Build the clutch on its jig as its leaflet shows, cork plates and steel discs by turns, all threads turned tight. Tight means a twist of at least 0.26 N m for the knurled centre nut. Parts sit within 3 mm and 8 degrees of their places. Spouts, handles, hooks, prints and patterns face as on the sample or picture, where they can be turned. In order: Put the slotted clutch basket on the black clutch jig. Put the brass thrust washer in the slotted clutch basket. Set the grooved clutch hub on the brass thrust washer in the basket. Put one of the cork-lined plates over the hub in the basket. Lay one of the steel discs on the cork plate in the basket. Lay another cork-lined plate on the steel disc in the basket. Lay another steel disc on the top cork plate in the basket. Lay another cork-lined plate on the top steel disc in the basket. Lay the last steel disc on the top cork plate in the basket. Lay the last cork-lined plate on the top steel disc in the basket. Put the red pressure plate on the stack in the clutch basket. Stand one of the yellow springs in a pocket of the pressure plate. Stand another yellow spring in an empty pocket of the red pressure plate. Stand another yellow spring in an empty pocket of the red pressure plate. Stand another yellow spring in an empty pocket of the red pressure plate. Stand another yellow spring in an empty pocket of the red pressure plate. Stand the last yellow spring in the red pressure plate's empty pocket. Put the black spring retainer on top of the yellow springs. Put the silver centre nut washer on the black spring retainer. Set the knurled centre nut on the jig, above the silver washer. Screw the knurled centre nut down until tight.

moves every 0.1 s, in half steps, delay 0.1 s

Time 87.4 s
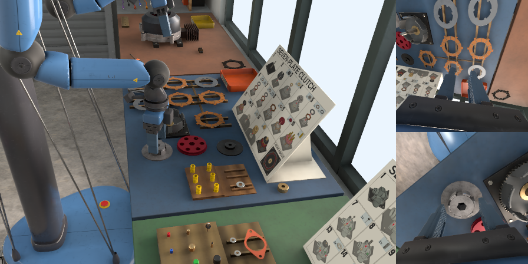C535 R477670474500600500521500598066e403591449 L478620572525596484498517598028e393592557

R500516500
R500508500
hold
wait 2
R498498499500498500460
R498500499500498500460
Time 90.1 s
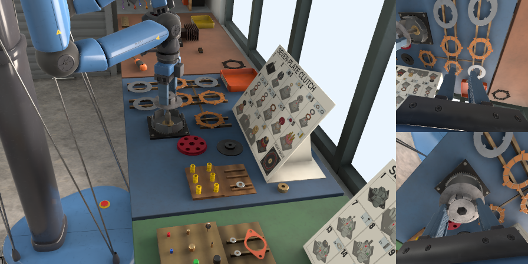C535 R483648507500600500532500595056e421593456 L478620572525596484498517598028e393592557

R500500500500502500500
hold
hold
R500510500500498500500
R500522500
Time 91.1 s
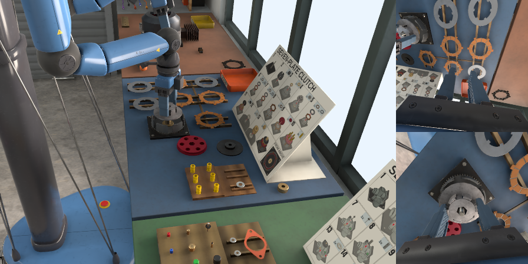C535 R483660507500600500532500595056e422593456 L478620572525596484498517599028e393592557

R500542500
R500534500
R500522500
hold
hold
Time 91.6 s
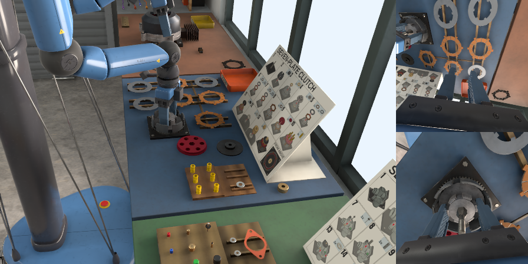C535 R483669507500600500532500595056e423593457 L478620572525596484498517598028e393592557

R500498500
hold
R500500500500500500510
R500500500500500500507
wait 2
R498498499 L501500498
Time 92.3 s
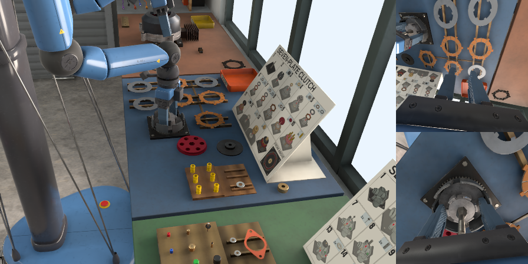C535 R483669508500600500532500595063e423593457 L478620572525596484498517598028e393592557

R498488499 L506506492
R498472499 L512516481501500503500
R501448498 L523530466504500506500
R501428492 L534542451504500506500
R503422477500498500500 L543550440506498507500
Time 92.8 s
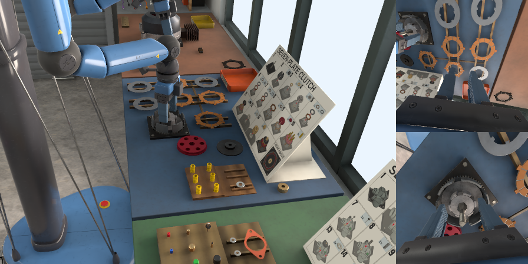C535 R483660507500600500532499595063e421593456 L482625566522597486498515599028e395592560

R506426461503492499500 L548556433505498509500
R507440449510482498500 L549558432505500509500
R507458442514474497500 L549558432505500509500
R510472430515470496500 L549558432505500509500
R511480422516468494500 L549558432505500509500
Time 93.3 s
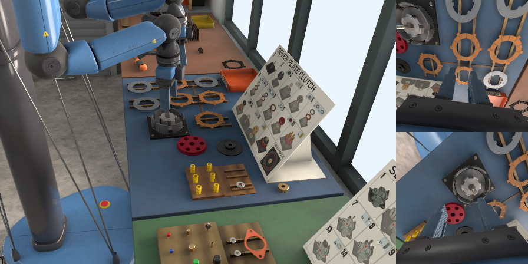C535 R484644497502600508520492598063e415593452 L494639550514599491496510599028e407593561

R512486416518468494500 L549558430505498509500
R511488413515468496500 L549558432505498509500
R511488413515468496500 L549558432505500509500
R510490415515468496500 L549558432505500509500
R511490418515470496500 L546552439504500506500
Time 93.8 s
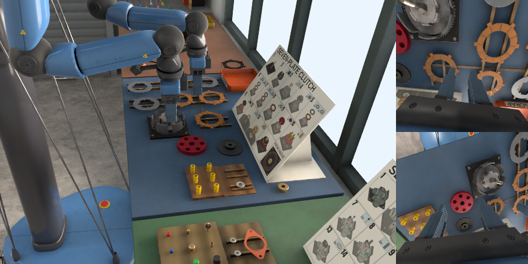C535 R487640473501597525489476596063e407592454 L508656531505600496495504600028e428590555

R510490426513474495500 L540544447504500506500
R506492444510480496500 L527532462
R504494465505486498500 L516518477501498503500
R500498485 L507508490
R499498497
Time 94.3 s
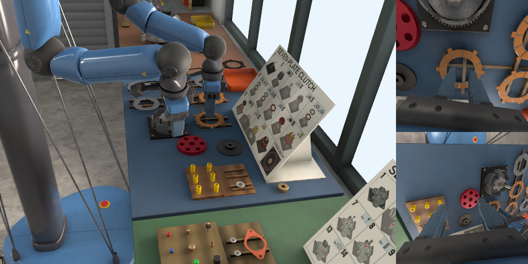C535 R490638456498593536467466588063e414593456 L517667518500600500494500600028e447581545

hold
hold
L499510502
L499522502
L502526501
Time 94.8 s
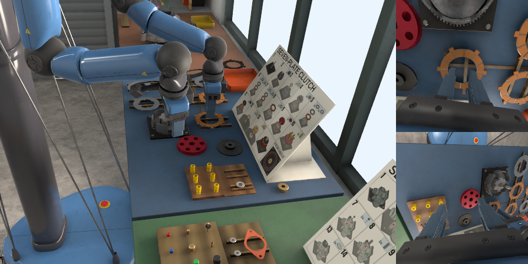C535 R490637456498594535467466588063e414593456 L517668518500600500494500600028e448581545

L502522501
L499512502
hold
hold
hold
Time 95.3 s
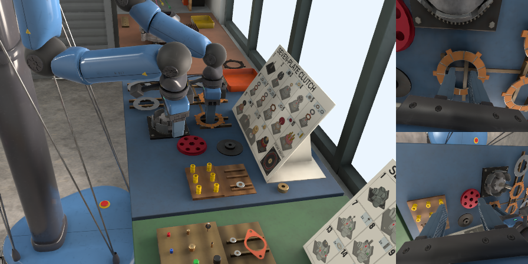C535 R490637456498594535467466588063e414593456 L517673518500600500494500600028e450579544

hold
L500500500501500498516
hold
hold
hold
hold
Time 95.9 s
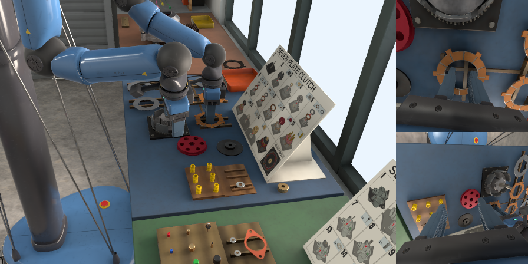C535 R490637456498594535467466588063e414593456 L517673518501600500494500600028e450580544

hold
L500498500
L500488500
L500474500
L496452498
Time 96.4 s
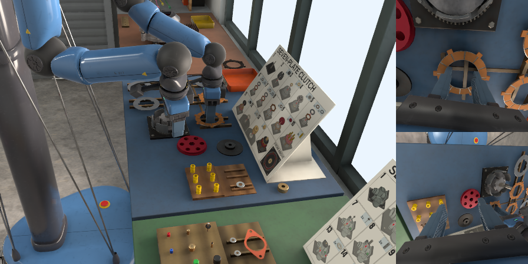C535 R490637456498594535467466588063e414593456 L517672518501600500494500600041e449580545

L493432497
L478420495
L465418491
L444432485
L427454478499498502500
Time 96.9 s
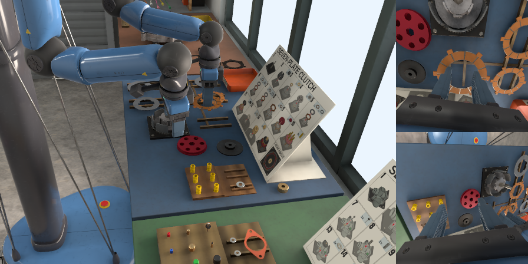C535 R490637456498594535467466588063e414593456 L513654517501600500494500600041e439585548

L413480474499496502500
L407498473499494502500
L412510476
L426516479500498500500
L448514484500498500500
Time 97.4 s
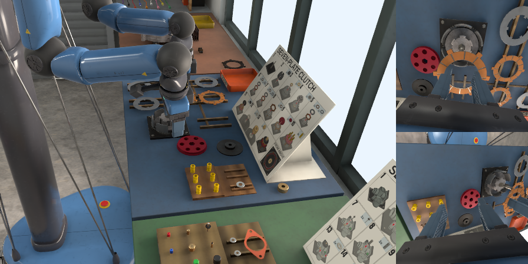C535 R490637456498594535467466588063e414593456 L488649509501600500490500600041e419591553

L469508491
L486504496
hold
hold
L500506500502498501500
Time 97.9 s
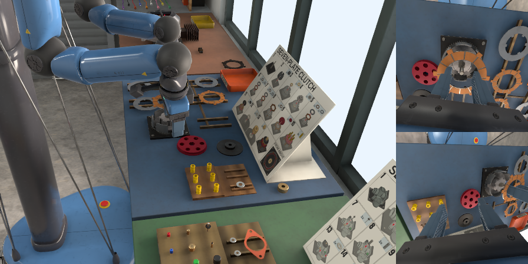C535 R490637456498594535467466588063e414593456 L482651508501600500489500599041e417592554

L500518500
L500534500501498498500
L500544500502498496500
L500544500
L500538500
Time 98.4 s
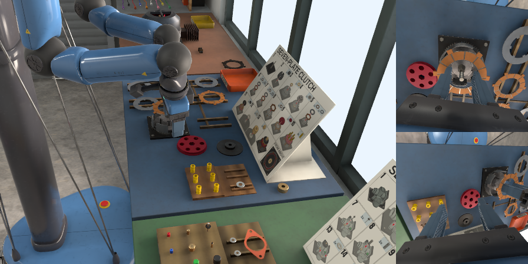C535 R490637456498594535467466588063e414593456 L482658508501600501488499599041e417592553

L500528500
L500518500
hold
hold
hold
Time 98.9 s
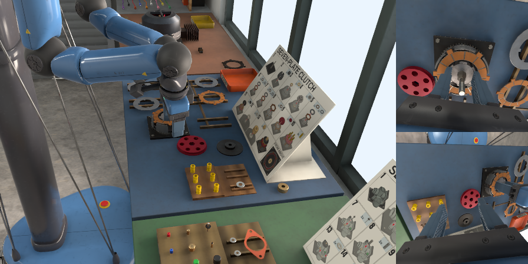C535 R490637456498594535467466588063e414593456 L483665508502600501487499599041e418592553

hold
L500500500500500500490
L500500500500500500490
L500498500500500500490
hold
L500500500500500500490
hold
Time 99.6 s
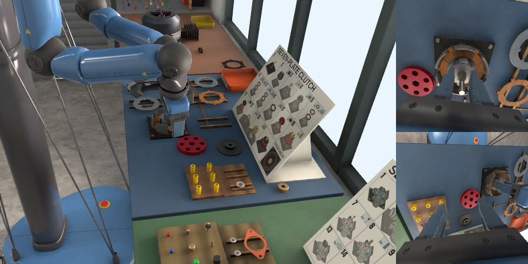C535 R490637456498594535467466588063e414593456 L483665508502600501487499599031e418592553

hold
hold
L499492502
L499480502
L500460500
L498436499
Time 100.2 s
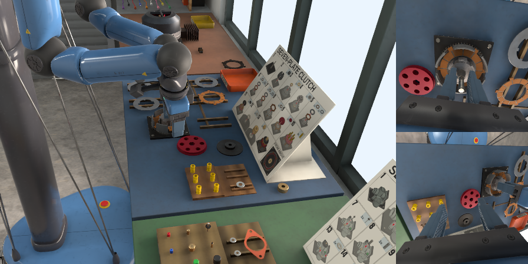C535 R490637456498594535467466588063e414593456 L483663508502600501487499599024e417592553

L496426505
L489430515
L480452531501496503500
L472482545501490503500
L463514556500486500500
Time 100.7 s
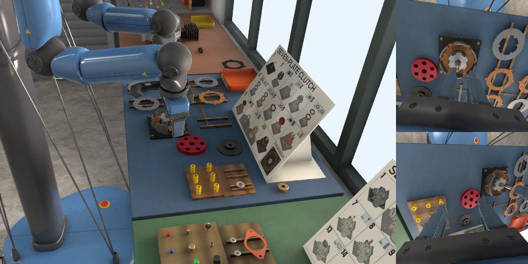C535 R490637456498594535467466588063e414593456 L480646511501600501486499599024e414592556

L457542566500486500500
L454558572499486502500
L454564572499486502500
L457562566500488500500
L459556561500488500500
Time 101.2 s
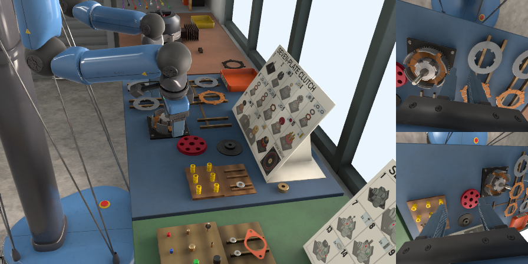C535 R490637456498594535467466588063e414593456 L469657529500600500473500596024e398592566

L468544549500490500500
L480528531500494500500
L488514517
hold
hold
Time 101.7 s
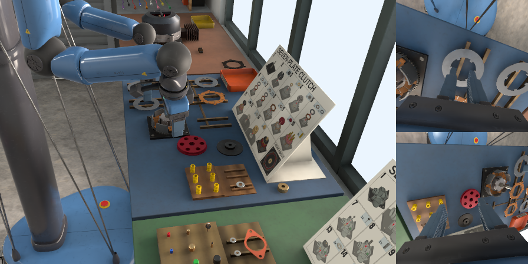C535 R490637456498594535467466588063e414593456 L461667540500600500466500594024e388591568

hold
L500512500
L500522500
L500526500
L500524500
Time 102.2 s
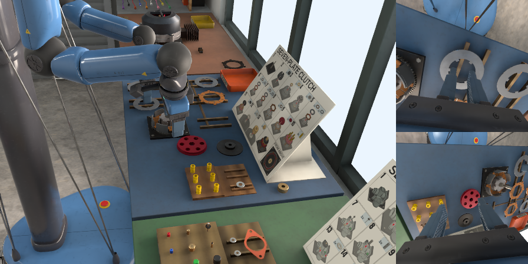C535 R490637456498594535467466588063e414593456 L461670540500600500466500594024e389591568

L500514500
hold
hold
L500502500500500500510
hold
R500500500
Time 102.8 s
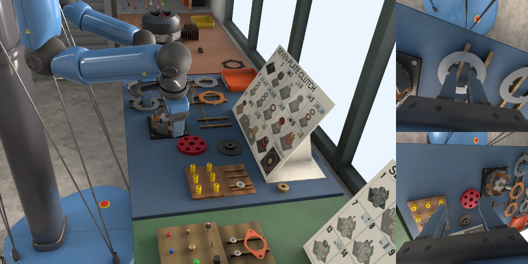C535 R490637456498594535467466588063e414593456 L461673540500600500466500594024e389591568

hold
L501496498
L501486498
L502466496
L506442492
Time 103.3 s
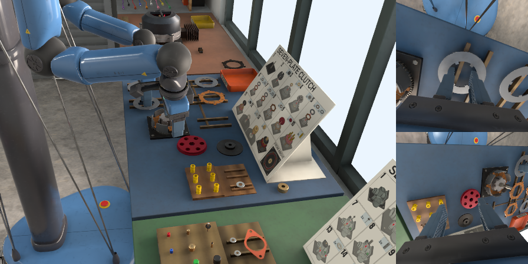C535 R490637456498594535467466588063e414593456 L461672540500600500466500594031e389591568

L514428478
L525426461500502500500
L537434444500506500500
L544448432500510500500
L550466423499512502500
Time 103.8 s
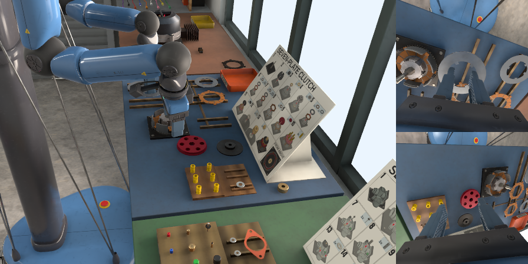C535 R490637456498594535467466588063e414593456 L466654532501600500468500595031e395592567

L552480420499510502500
L548488423500510500500
L542496433500510500500
L532506451500508500500
L519512471
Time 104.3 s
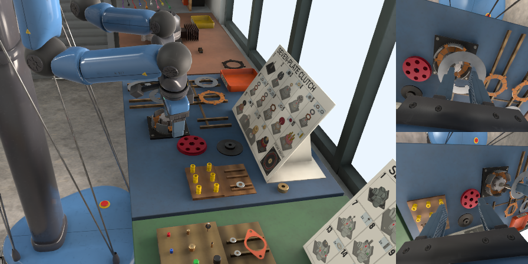C535 R490637456498594535467466588063e414593456 L480649511500600501478499598031e414592556

L507510488498502499500
hold
hold
L499500502
hold
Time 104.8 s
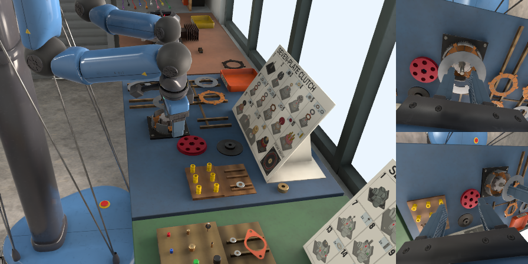C535 R490637456498594535467466588063e414593456 L483651507500600500480500598031e417592553

L500504500
L500512500
L500524500
L500538500
L498546499
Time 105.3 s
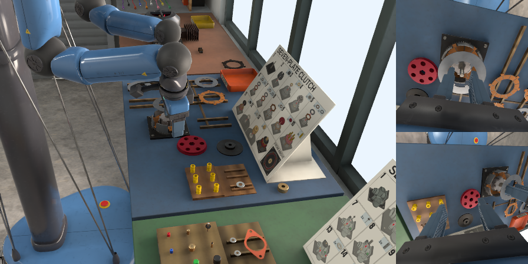C535 R490637456498594535467466588063e414593456 L483654508500600500480500598031e417592553

L498544499
L500534500
L500522500
L499510502
hold
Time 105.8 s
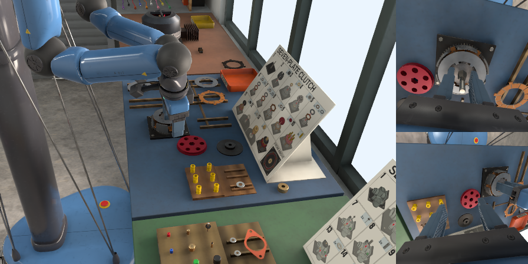C535 R490637456498594535467466588063e414593456 L483664507500600500480500598031e418592553

hold
L500500500
hold
L500500500500500500490
L500500500500500500490
L500498500500500500490
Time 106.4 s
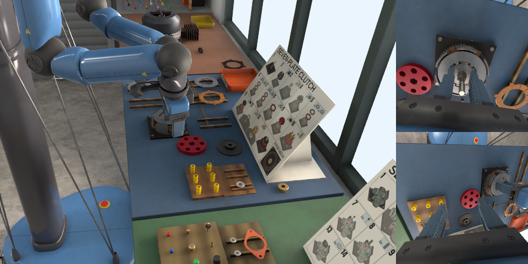C535 R490637456498594535467466588063e414593456 L483665508500600500480500598031e418592553

L500498500500500500495
L498500499500500500504
hold
L500492500
L500480500
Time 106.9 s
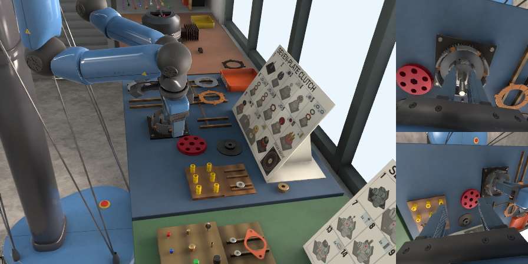C535 R490637456498594535467466588063e414593456 L482665507500600500480500598025e418592553

L499458502
L499432502
L502422510
L504428521
L508454538
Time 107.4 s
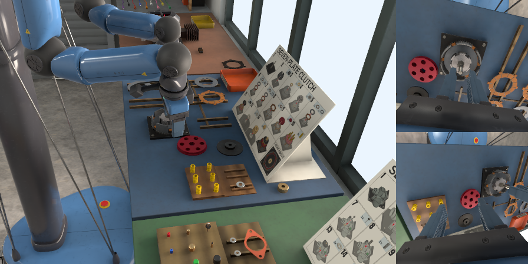C535 R490637456498594535467466588063e414593456 L483649509500600500480500598025e417592554

L512486557
L516518574
L519544584
L516560590
L517562588
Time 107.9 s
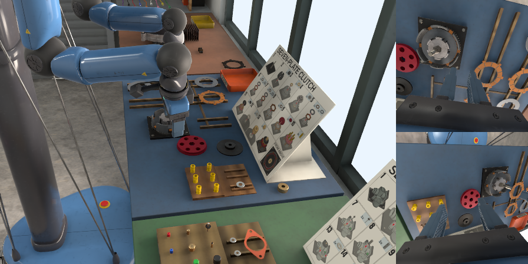C535 R490637456498594535467466588063e414593456 L486652528500600500480500598025e413592558

L517560583
L516556579
L513544562
L509528541
L506516522
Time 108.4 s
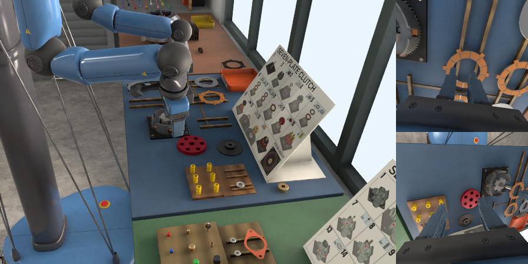C535 R490637456498594535467466588063e414593456 L490666548500600500480500598025e413593560

hold
L499500502
hold
L500500500
L500506500
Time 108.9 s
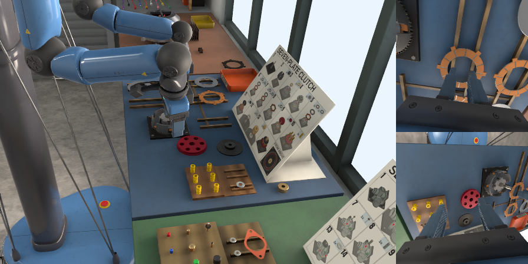C535 R490637456498594535467466588063e414593456 L491667550500600500480500598025e413592561

L500516500
L500522500
L498524499
L498518499
hold
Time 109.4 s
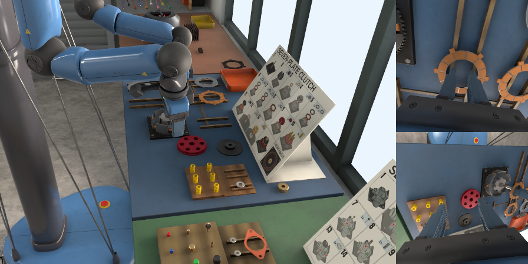C535 R490637456498594535467466588063e414593456 L490673550500600500480500598025e414592560

L502500501
hold
hold
L500500500500500500519
hold
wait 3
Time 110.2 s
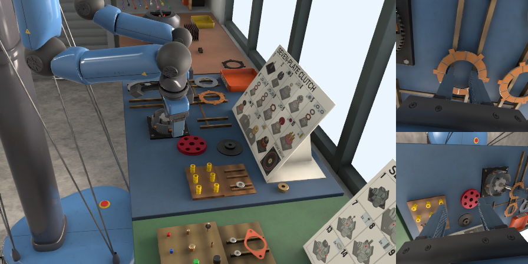C535 R490637456498594535467466588063e414593456 L490673550500600500480500598038e414592560

hold
L500494500
L498482499
L498462495
L497440486
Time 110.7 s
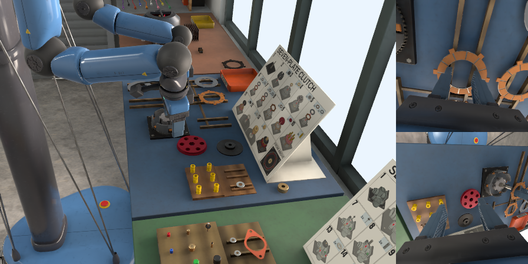C535 R490637456498594535467466588063e414593456 L490670550500600500480500598041e414592560

L494428469
L488426447
L485436428
L483454412
L482468403
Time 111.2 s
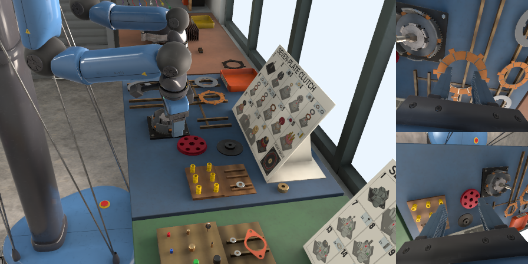C535 R490637456498594535467466588063e414593456 L488652536500600500480500598041e411593560

L481480401
L482490405
L481498416
L485508437
L492514462
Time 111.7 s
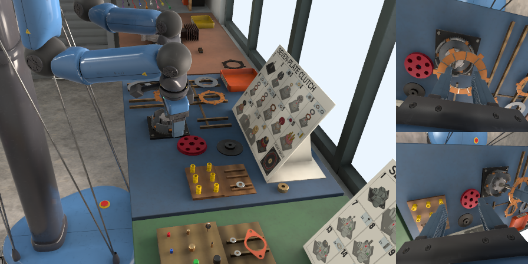C535 R490637456498594535467466588063e414593456 L483648511500600501480499598041e416592555

L496512483
hold
L501500498
L500500500
hold
hold
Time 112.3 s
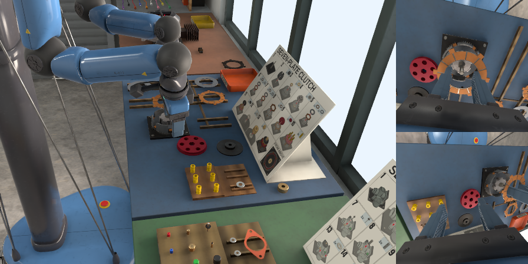C535 R490637456498594535467466588063e414593456 L482651508500600500480500598041e417592554

hold
L500508500
L500518500
L502532501499500497500
L503544499
L500546500
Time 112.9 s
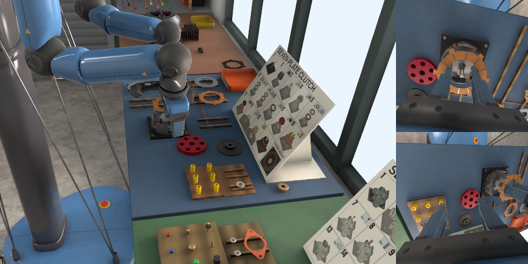C535 R490637456498594535467466588063e414593456 L483655508501600500480500598041e417592554

L500540500
L500528500
L500516500
L500508500
hold
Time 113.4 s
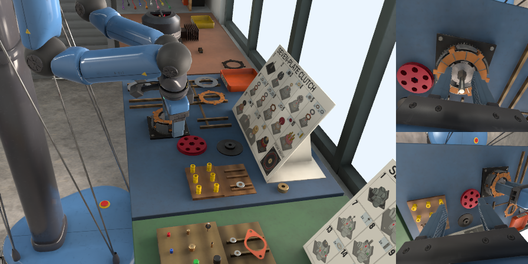C535 R490637456498594535467466588063e414593456 L483665508501600500480501598041e418592553

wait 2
L497498501500500500490
L498498499500500500490
L500500500500500500490
L500500500500500500490
L500500500500500500493
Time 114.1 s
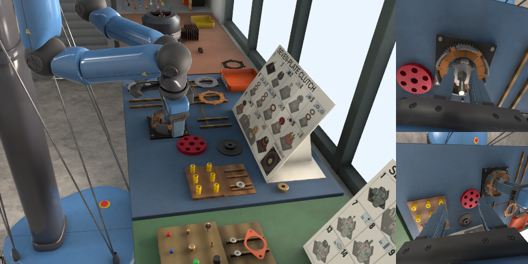C535 R490637456498594535467466588063e414593456 L483665508501600500480501598031e418592553

hold
hold
hold
L500496500
L500486500
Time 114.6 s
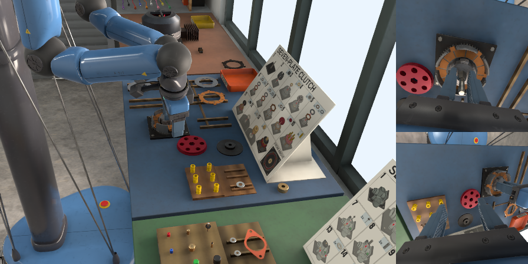C535 R490637456498594535467466588063e414593456 L483665508501600500480501598024e418592553

L500470500
L500444500
L498424504
L492424514
L486440527
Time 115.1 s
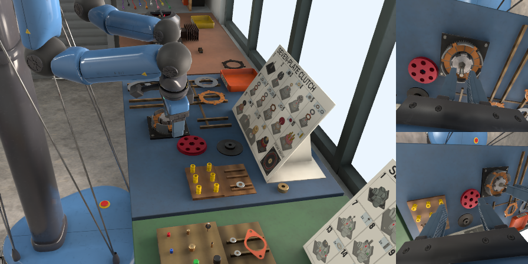C535 R490637456498594535467466588063e414593456 L483651508502600499480501598024e416592554

L477470549
L468498569
L459522585
L454534591
L454538593
